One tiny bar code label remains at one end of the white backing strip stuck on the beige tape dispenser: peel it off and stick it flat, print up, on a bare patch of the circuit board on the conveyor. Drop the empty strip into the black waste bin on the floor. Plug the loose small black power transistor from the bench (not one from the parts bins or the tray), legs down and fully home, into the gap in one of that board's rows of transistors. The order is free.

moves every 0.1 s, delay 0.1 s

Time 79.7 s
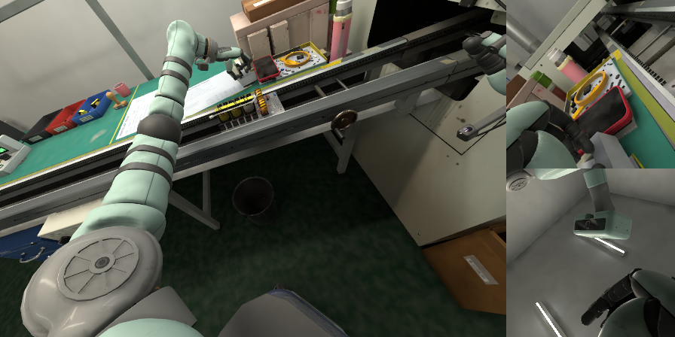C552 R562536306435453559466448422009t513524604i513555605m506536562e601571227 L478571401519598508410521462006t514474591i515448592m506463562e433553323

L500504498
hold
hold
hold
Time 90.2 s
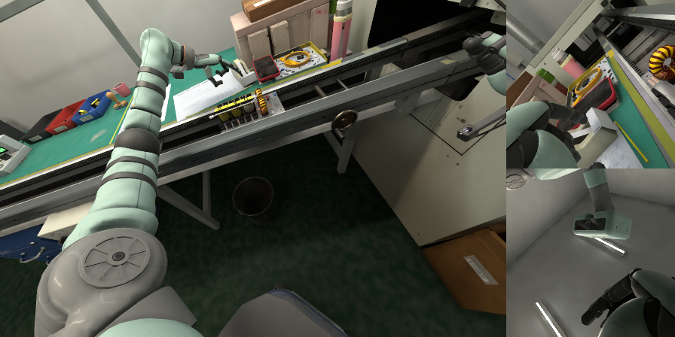C552 R562537306435453559466448422009t513524604i513555605m506536562e601571226 L462568395519598508410521461029t515473591i520399598m506463562e418555318

hold
hold
hold
hold
L494501497498500506500
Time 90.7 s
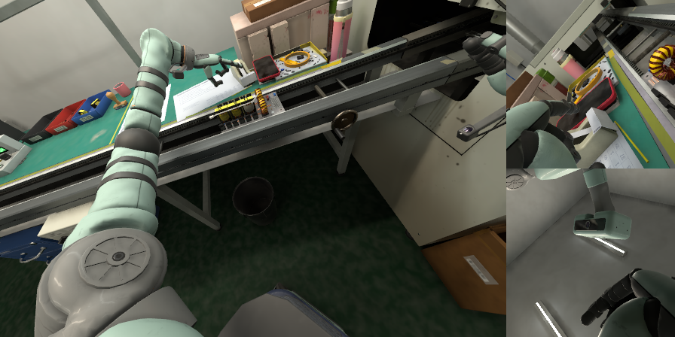C552 R562537306435453560466448422009t513524604i513555605m506536562e601571226 L462568395519598508410521461034t515473591i521388591m506463562e418555318

L489503497496500510500
L491503497497500509500
L494503497498500506500
L497503497499500503500
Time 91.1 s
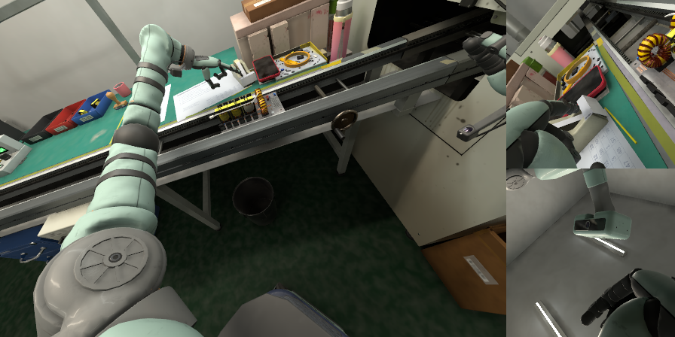C552 R562537306435453559466448422009t513524604i513555605m506536562e601571226 L458570394508600503408509461034t515473591i521388591m506463562e419552318

L499503498
L500501498
hold
hold
